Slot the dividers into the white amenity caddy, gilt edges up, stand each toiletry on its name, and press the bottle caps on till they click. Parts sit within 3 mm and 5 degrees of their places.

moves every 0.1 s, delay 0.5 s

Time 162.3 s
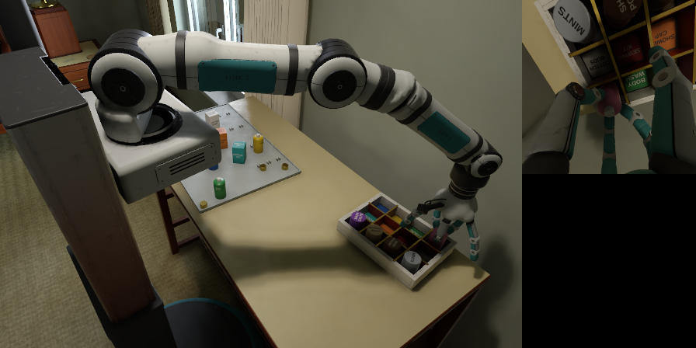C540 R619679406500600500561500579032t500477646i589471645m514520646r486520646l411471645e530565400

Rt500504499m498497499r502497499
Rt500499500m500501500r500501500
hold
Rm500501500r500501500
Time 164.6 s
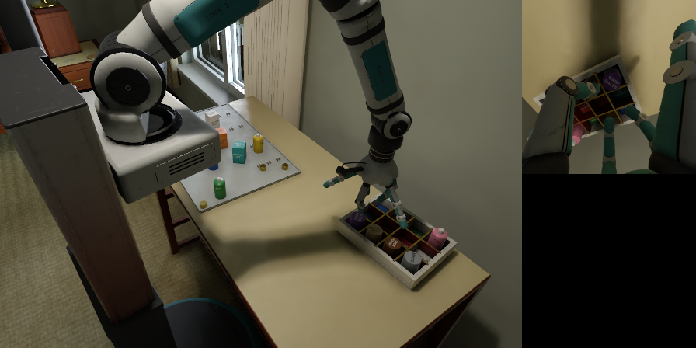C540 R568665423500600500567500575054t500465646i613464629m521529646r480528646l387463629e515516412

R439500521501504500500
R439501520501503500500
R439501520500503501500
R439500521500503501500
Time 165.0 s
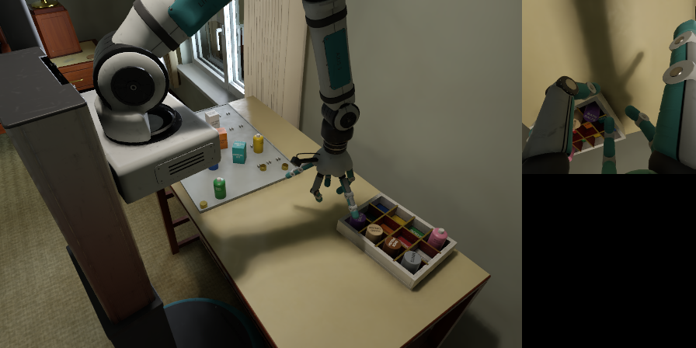C540 R542665433500600500570500571054t500465646i613464629m521529646r480528646l387463629e507508420

R447500519500502500500
R465500512500502500500
R480499507
R487498506
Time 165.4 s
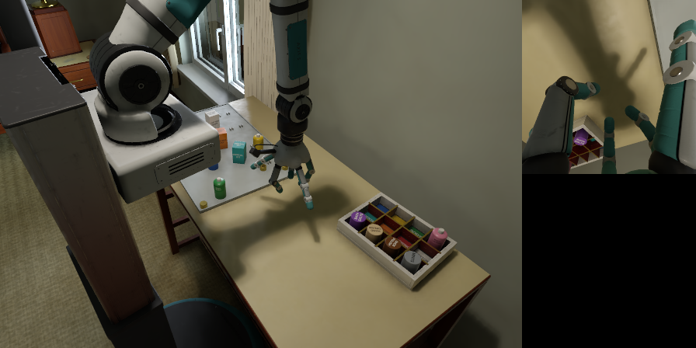C540 R515666442501600500574499567054t500465646i613464629m521529646r480528646l387463629e498503430

R486498506
R485499506501501501500
R485499505
R484499504
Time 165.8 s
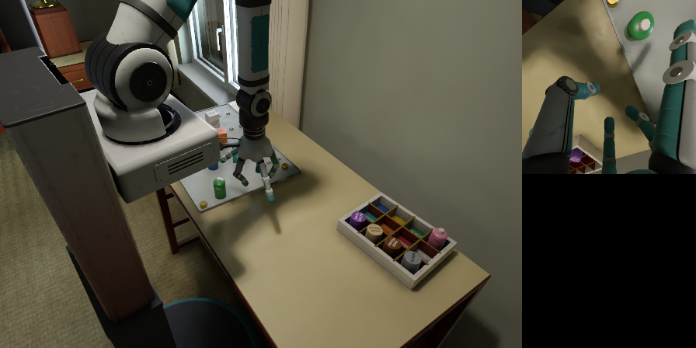C540 R493667449501600500577500564054t500465646i613464629m521529646r480528646l387463629e487503443

R473500508501501500500
R458502514500502500500
R456504514
R467505510
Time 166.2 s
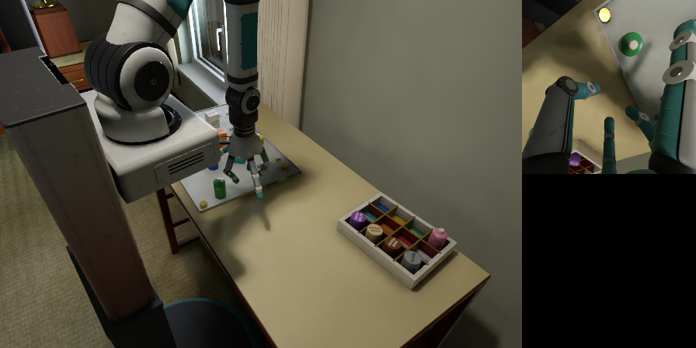C540 R485667452500600500578500563054t500465646i613464629m521529646r480528646l387463629e481502447

R483506504
R495507500
R500505499
R500503499
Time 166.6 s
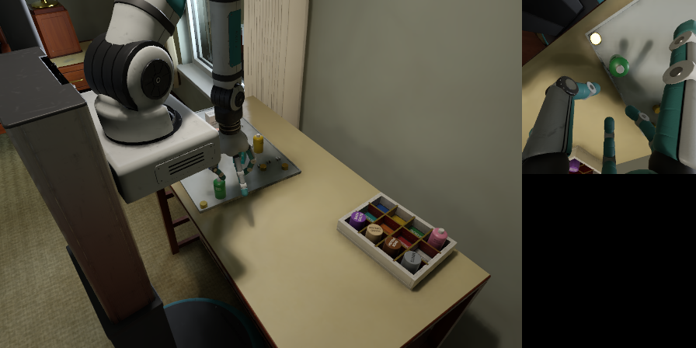C540 R471667457500600500579500562054t500465646i613464629m521529646r480528646l387463629e468503456

R500501499
hold
hold
hold
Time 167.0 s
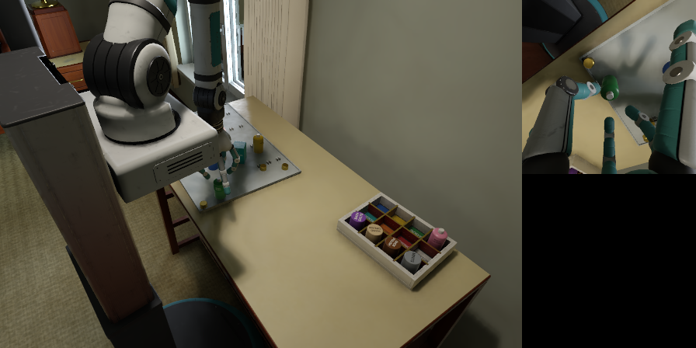C540 R465670459500600500579500561054t500465646i613464629m521529646r480528646l387463629e465506460

hold
hold
R501500498
R501500497
hold
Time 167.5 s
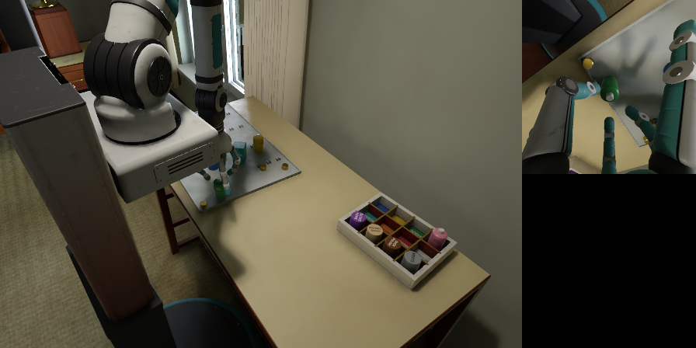C540 R465671459500600500579500561054t500465646i613464629m521529646r480528646l387463629e465507460

hold
R500501499t500499500r499501500
R500509500t500503500m498497500r501498500
R500518500501501500500t500506500m496494500r503495500
R500520500t500510500m494492500r505492500
R500518499t500511500m493491500r506491500
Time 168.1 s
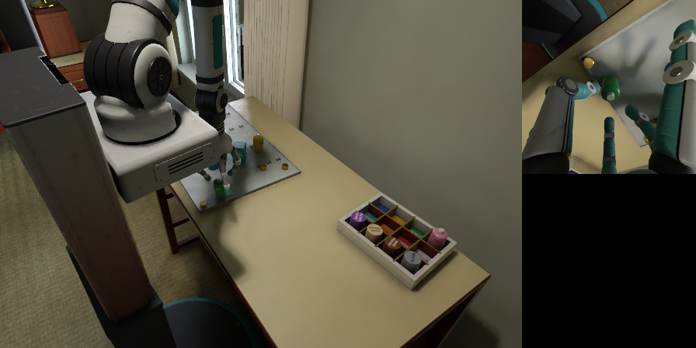C540 R465671459500600500579500561054t500465646i613464629m521529646r480528646l387463629e466507460

R500512498t500501500m499498500r501499500
R500507498t500506497i497501503m496494497r504495498l503501503
R500503499t500511494i494502505m494491494r506492495l506502505
Rt500511495m494492495l506502505
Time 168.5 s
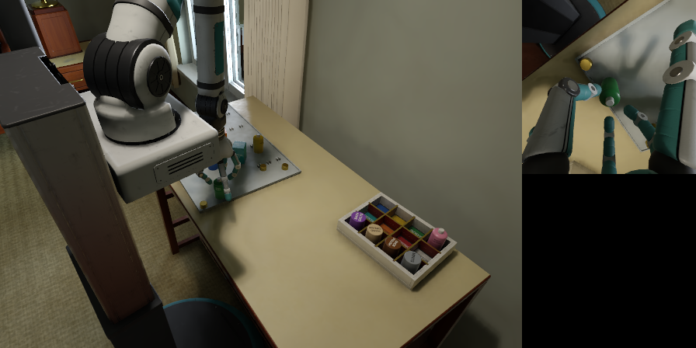C540 R465677459500600500579500561047t500469646i613464629m519526647r481526646l387463629e467511463

Ri494502505r505494497l506502505
Ri494502505m495493497l506502505
Ri494502505l506502505
Ri494502504l506502504
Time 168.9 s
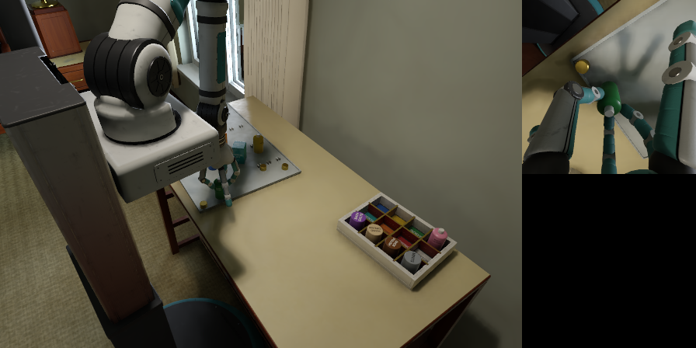C540 R465682459500600501579500561034t500475645i612464630m515520646r485520646l388464630e468517467

R500498498t500509496i494501504l506502504
R502493498
R507487497i495501503r505493496l506502503
R520485493
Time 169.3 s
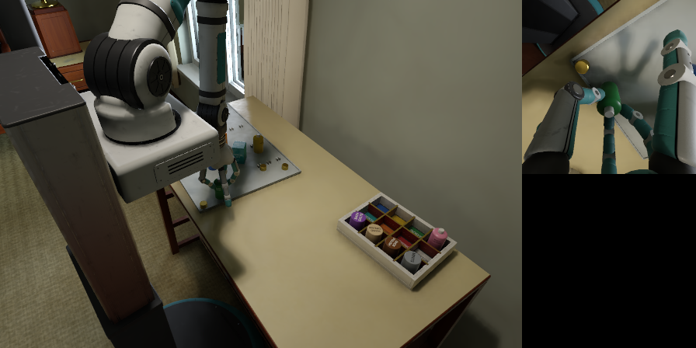C540 R465682459500600501579500561032t500476645i604467637m514520645r486520645l396466637e468517467

R534487489i498501501l504501502
R547488485i498501501m494492495l505501502
R553488483t500511495m493490495r506491496
R542491486t500513494i498501501m492489494r507490495
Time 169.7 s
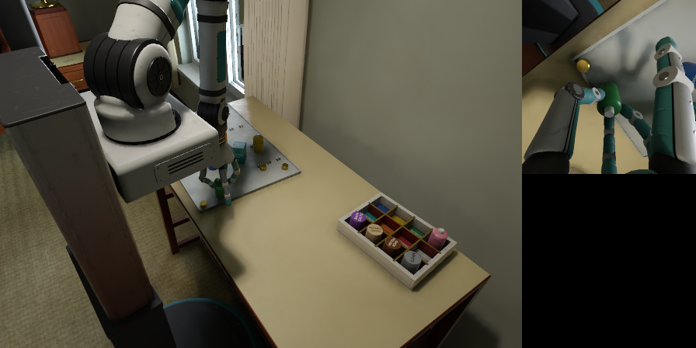C540 R466680459500600501579500561033t500476645i598468641m514520646r486520645l402468641e469516466

R528494491t500514493i498501501r507490494
R520495494i498501501
R520496494i498501501
R521496494
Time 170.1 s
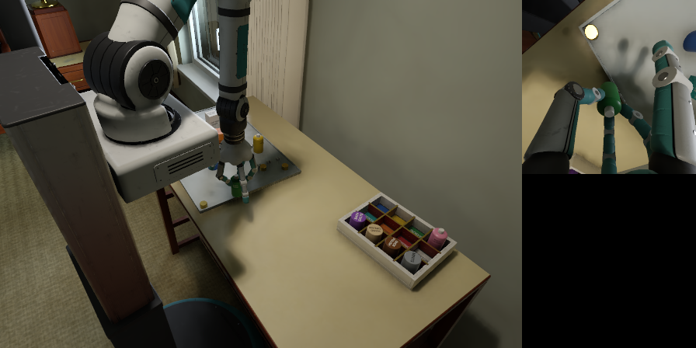C540 R482674454500600501579500561032t500476645i594469643m514520646r486520645l409470644e480511456

R526495492499500500500
R539492488500500500500
R552490485i498500500
R559489482
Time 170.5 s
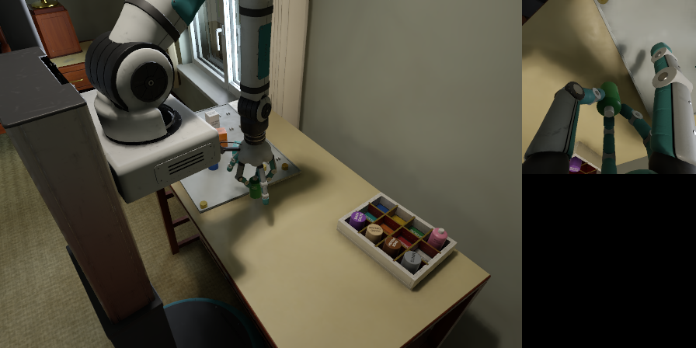C540 R496672450500600501579500561032t500476645i592470644m514519646r486519645l410470645e491508445

R560490481
R560490481
R560490481
R560490481
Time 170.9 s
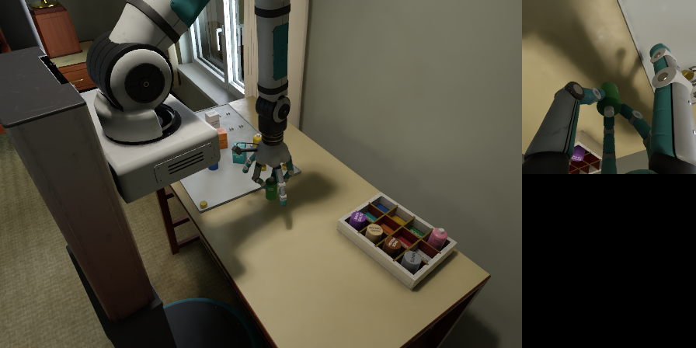C540 R509670447500600500579500561032t500476645i591471644m514519646r486519645l411470645e495507439

R559490482
R559490482
R559490482
R559490482
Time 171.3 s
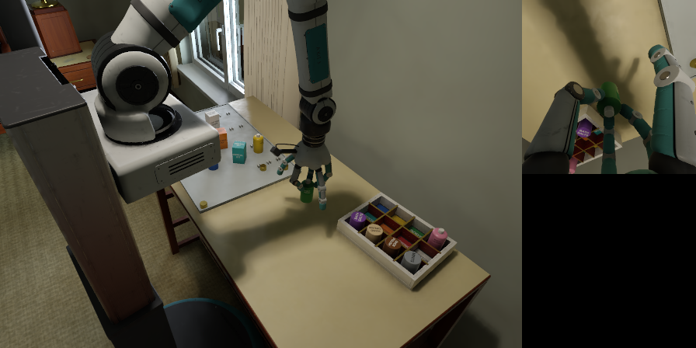C540 R535666439500600501579500561032t500476645i589471645m514519646r486519645l411470645e504507426

R559490482
R559490482
R559491482
R556492482
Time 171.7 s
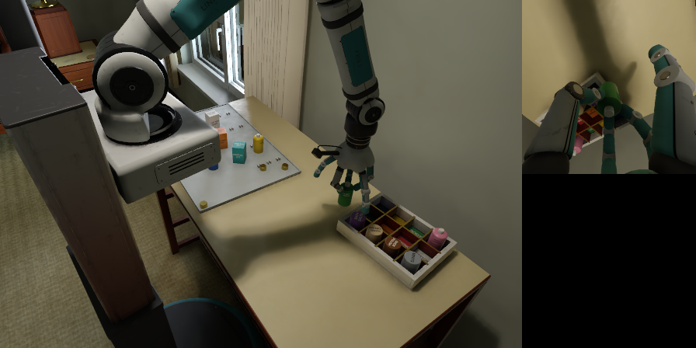C540 R562662432500600501579500561032t500476645i589471644m514519646r486519645l411470645e510511417

R551494484
R539497488
R525500492
R512503497
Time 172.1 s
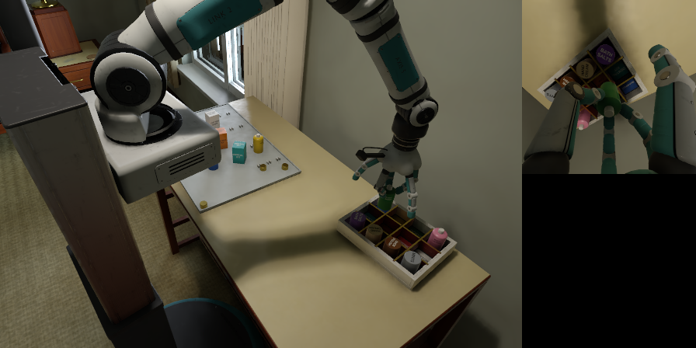C540 R588658424499600501579500561032t500476645i589471644m514519646r486519645l411470645e518520411

R503504499
R499503500
R498501500
hold
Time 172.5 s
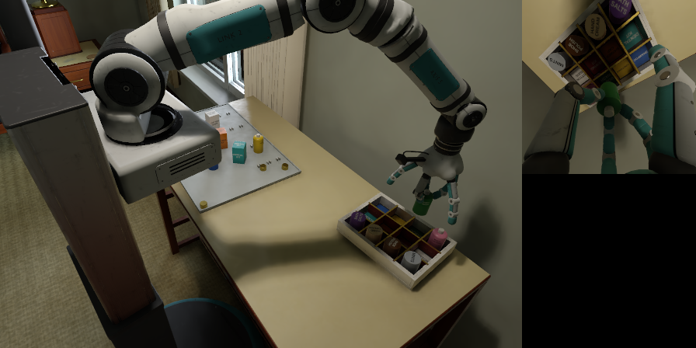C540 R608657418499600501579500561032t500476645i589471644m514519646r486519645l411470645e525534407

hold
R499499500
Ri500500501m493489494r508491494
hold
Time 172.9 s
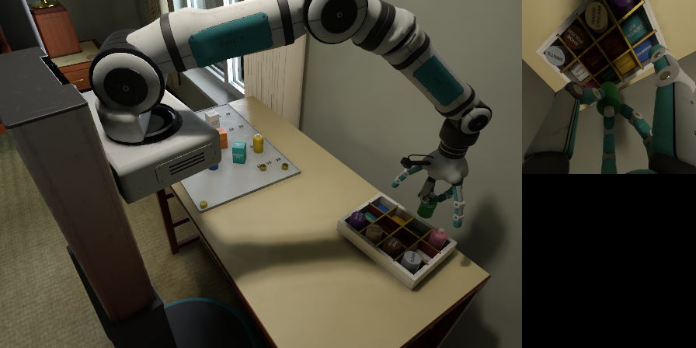C540 R610658418500600501579500561032t500476645i589471644m514519646r486519645l411470645e526538406

R498498501
hold
R498499501
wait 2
R498510499
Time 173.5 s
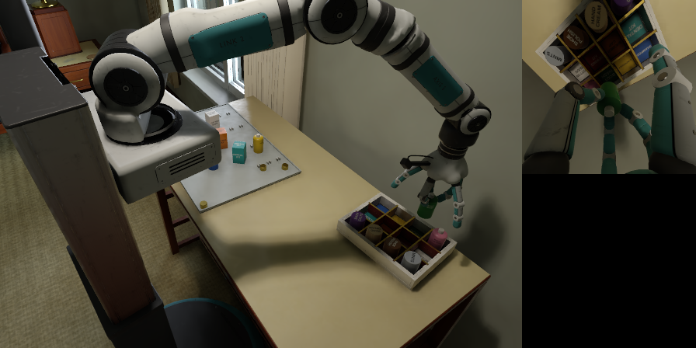C540 R610659418500600501579500561032t500476645i590471645m515519646r486520645l411470645e526538406

R497522498
R497531498
R498532499499500500500
R498528500
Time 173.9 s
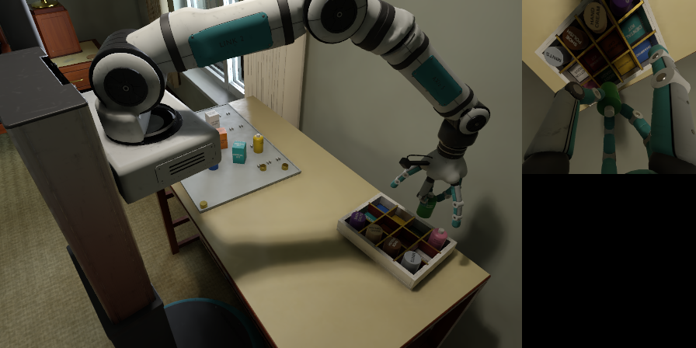C540 R610659418500600501579500561032t500476645i590471645m515519646r487520645l411470645e526538407

R499522500
R499515500
R499509500
hold
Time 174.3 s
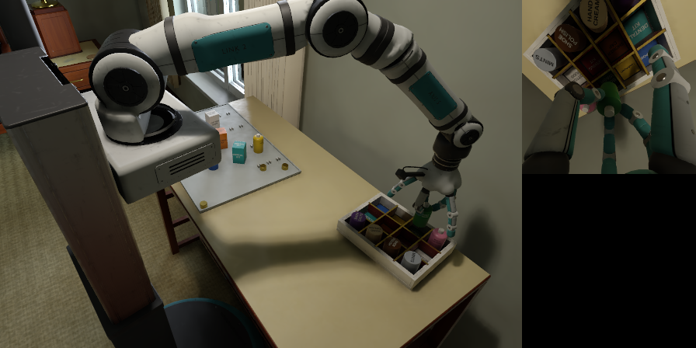C540 R609669418500600500579500561032t500476645i590471645m515519646r487520645l411470645e528544407

hold
hold
hold
R499500499
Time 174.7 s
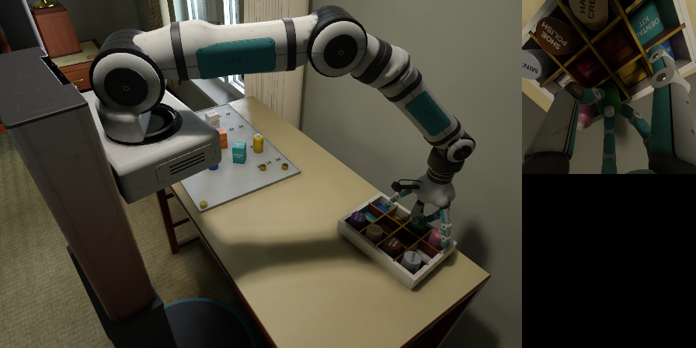C540 R609679418499600500579501561032t500476645i590471645m515519646r487520645l411470645e529553407

R500502499m492490494r506490495
R500503499
hold
R499501500
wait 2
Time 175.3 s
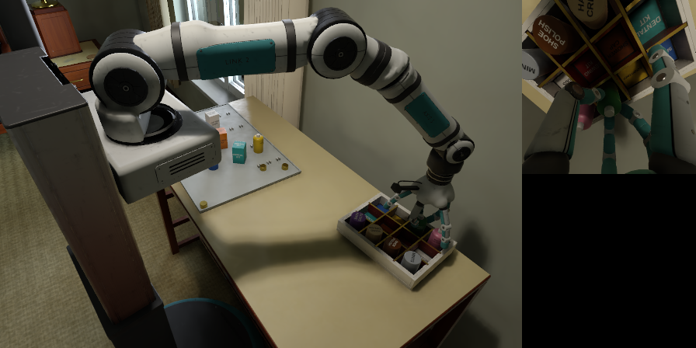C540 R609679418500600500579500561032t500476645i590471645m515519646r487520645l411470645e529554407

R499500500t500511495m494492496r506493496
Rt500504499m498497499r502498499
Rt500499500m500501500r500501500
R498500500
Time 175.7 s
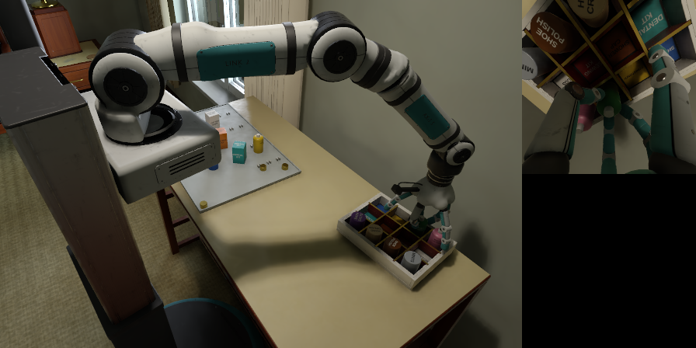C540 R610680418500600500579500561032t500476645i590471645m514519645r486519645l411470645e529556407

Rm500501500r499501500
R499498500t500499500m501501500
R499491500t500497500m502502500r498502500
R497483501t500492500i508498496m505506500r496506500l492498496
R489476508t500492500i513496492m505507500l487496493
R479474518t500494501i516495489m504505501r496505501l487496492
R466479531i514495489m502503501r498503501l487496491
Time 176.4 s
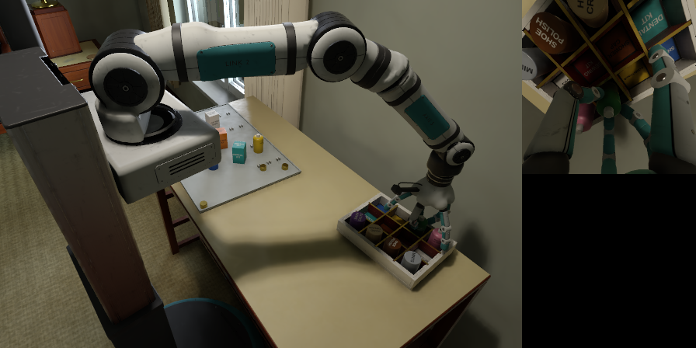C540 R610680418500600500579500561035t500474646i590471645m515521646r485521646l411470645e529556407

R456486540500501500500i511496491l489497492
R451492545i507498494m501501500
R450495545501502501500i504499497l495498496
R450498544i502499498
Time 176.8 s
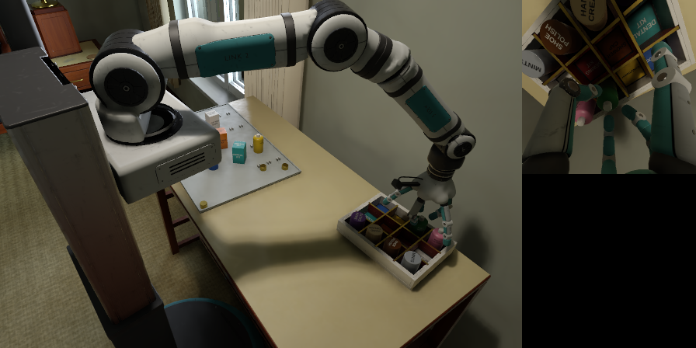C540 R608674419500600500579500561047t500468646i596469642m518525646r482525646l404469642e528548408

R451498544500502501500
R451499545500502500500l499500499
R451499545
R450499544501502501500i501500500l498500498
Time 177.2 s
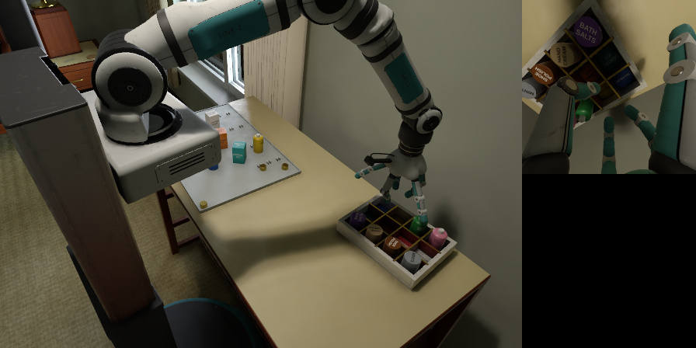C540 R588668437501600500580500560053t500465647i611464631m520528647r480528646l389464631e520529419

R451498544
R452498544500502500500l497499497
R451499544500502500500
R451499544501502501500
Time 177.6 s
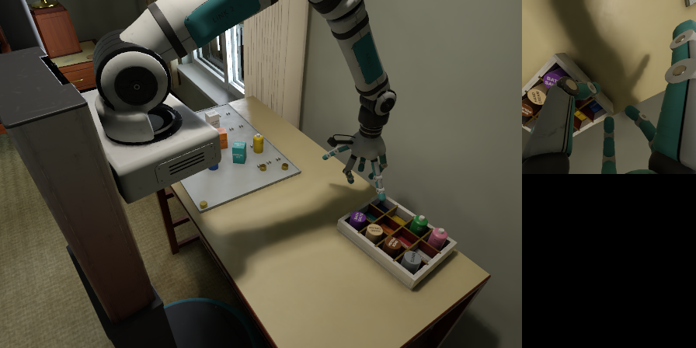C540 R569668454500600500582500558054t500465647i612463629m521529646r480528646l389464630e514523429

R451499543501502501500
R452498543
R452498543501501500500
R452499544501502500500
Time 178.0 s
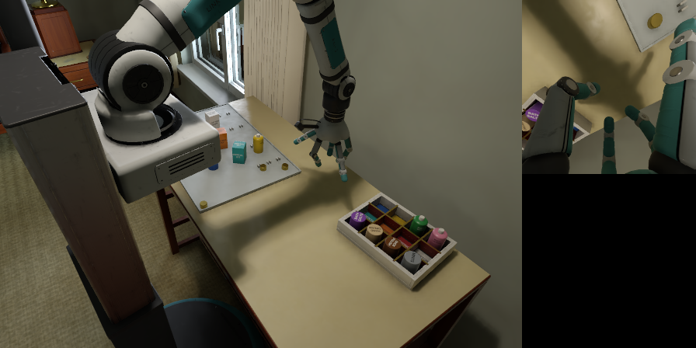C540 R548667474500600500583500555054t500465647i613463629m521529646r480528646l389464631e503519441

R452500543
R454500541500501501500
R458501538
R467503530
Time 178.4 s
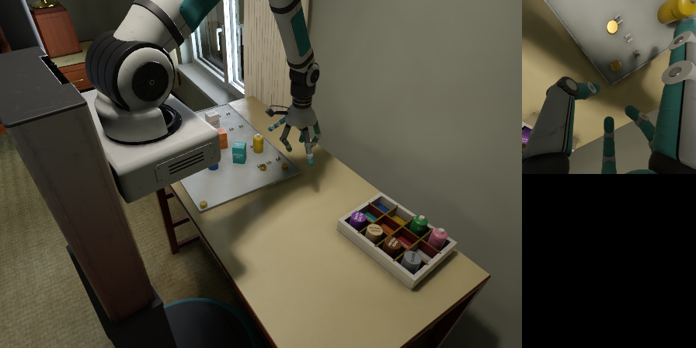C540 R526667493500600500585500553054t500465647i613463629m521529646r480528646l388464630e492517453

R477504519
R489505509501501500500
R497506502
R500504498
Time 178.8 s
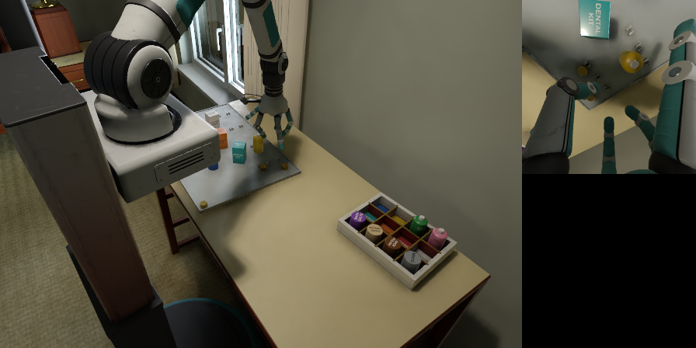C540 R506667512500600500586500551054t500465647i613463629m521529646r480528646l388464630e479519463

R500501498
hold
hold
R500499499
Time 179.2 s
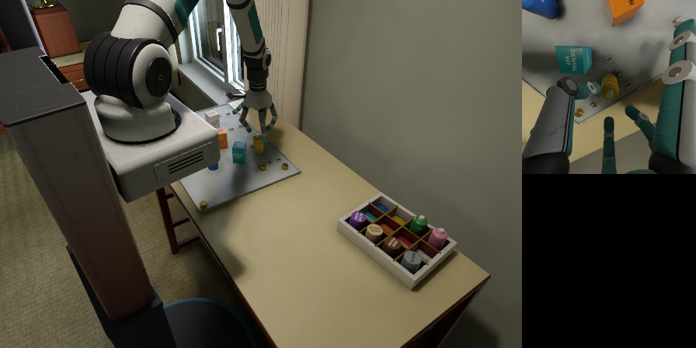C540 R495669522500600500586500550054t500465647i613463629m521529646r480528646l388464630e472523468

hold
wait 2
R500498498
R501498497
hold
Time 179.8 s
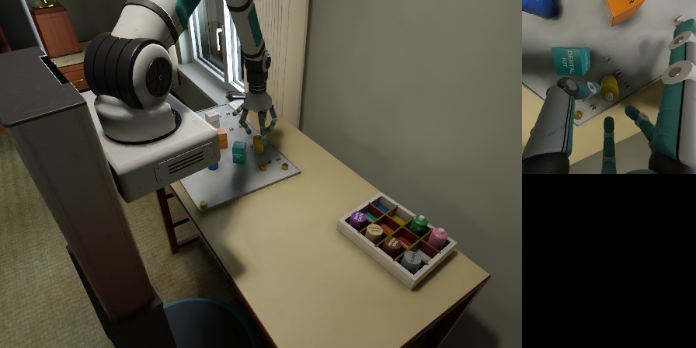C540 R495671522500600500587500550054t500465647i613463629m521529646r480528646l388464630e472524469

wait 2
R500510499t500504500m498498500r502498500l499500499
R501520499t500507500m496495500r504495500
R501522499t500510500m494492500r506492500
R501517499t500508500m493491500r506491500
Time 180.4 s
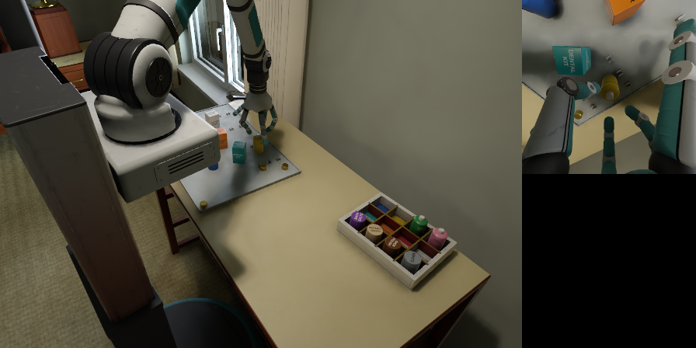C540 R495671522500600500587500550054t500465647i613463629m521529646r480528646l388464630e473523468

R500512499m497496500r503496500l498499498
R499507498t500501500m497496500r503496500
R499503498t500507497i499501501m497496498r503496498l499499499
Rt500512494i495502504m495492495r506492495l503501503
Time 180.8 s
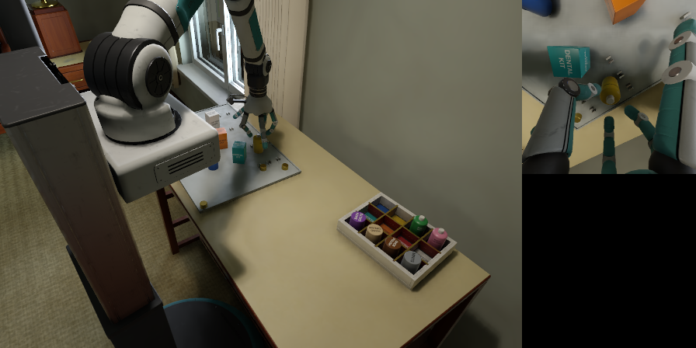C540 R495675522500600500587500550049t500468647i613463629m519527646r481526646l389464631e473527470

Rt500514493i494502505m494490494r506491494l507502506
R500500499t500512494i494502505m494491495r506492495l508502506
Ri494502505l507502506
Ri494502505r505492496l506502505
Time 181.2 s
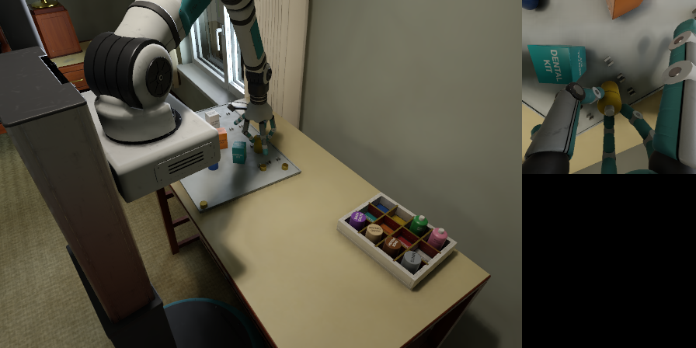C540 R495681522500600500587500550034t500475647i613463629m515521647r486520647l388464630e474532472

R500498498i494502504l506502504
R502492497i494502504l504502503
R506486494i493502504l501501501
R516484485i493502504
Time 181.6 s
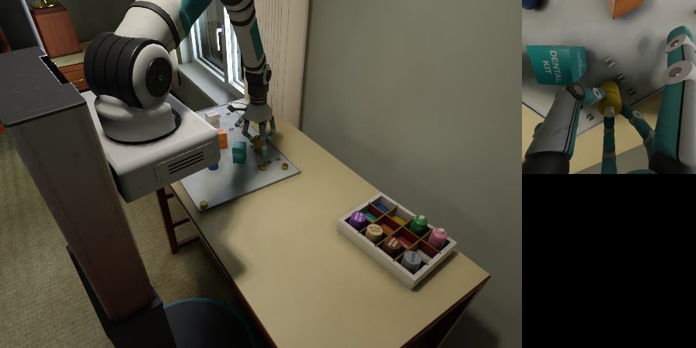C540 R495682522500600500587500550032t500476646i607465634m514520646r486519646l394465635e474532472

R527486475i493502504l497499498
R537487465t500512494i494502503
R544487459t500514493i495502502m493490494r507490494
R547487457t500516492m492488494r507489494
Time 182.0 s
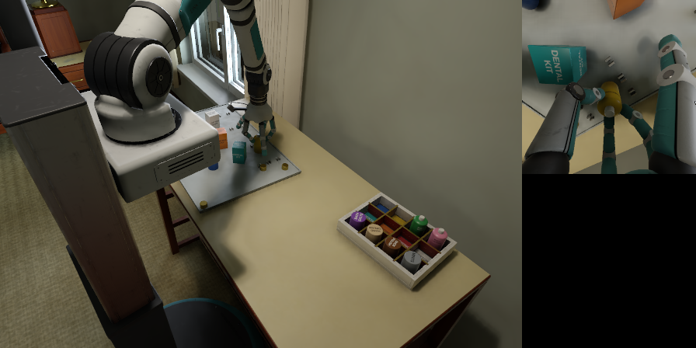C540 R496681521500600500587500550032t500476646i600468639m514520646r486519646l403468642e474531471

R547488456m492488493r508488493
R547489456
R547489456
R547489456
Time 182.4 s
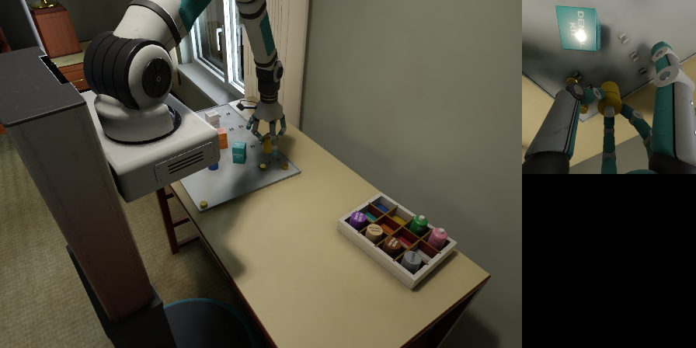C540 R507675512500600500587500550032t500476646i592470644m514520646r486519646l400468640e481525465

R548489456500500500500
R548488457
R547489456
R548489457
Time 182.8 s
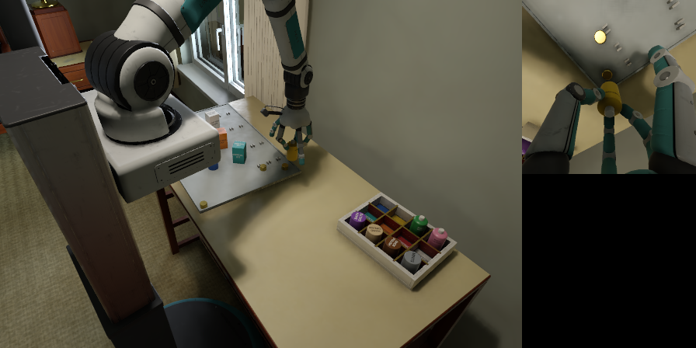C540 R528670494500600501587500550032t500476646i589471645m514520646r486519646l400468640e493520454

R547489456
R547489456
R547489456
R547490457
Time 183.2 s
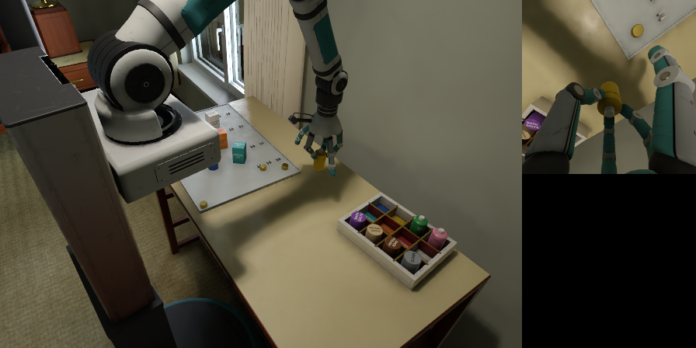C540 R549666475499600501586500550032t500476646i589471645m514520646r486519646l400468640e503518441

R547490457
R545491459
R541492462
R532496470
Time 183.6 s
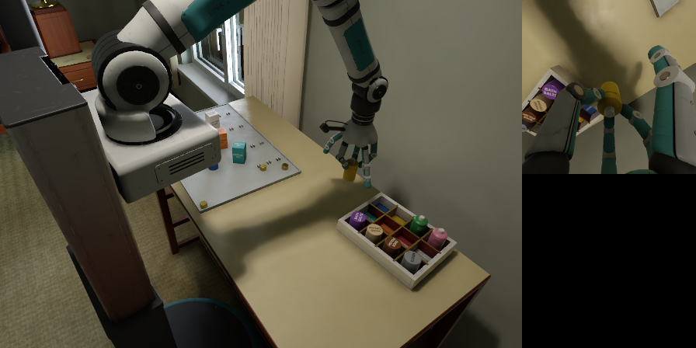C540 R570661457499600501586500550032t500476646i589471645m514520646r486519646l400468640e512519428

R522499479
R510503490
R502505497
R499504501
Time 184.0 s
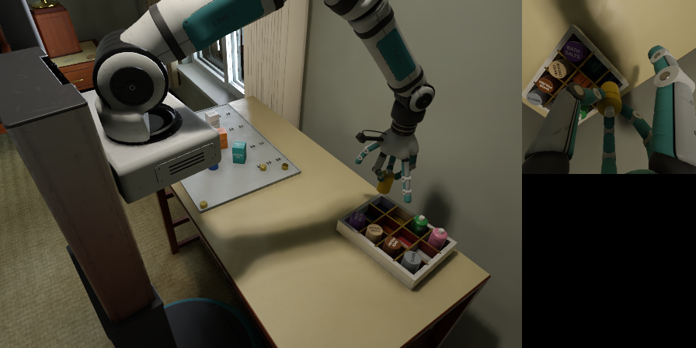C540 R590657439499600501586500550032t500476646i589471645m514520646r486519646l400468640e519525417

hold
R499500500
hold
hold
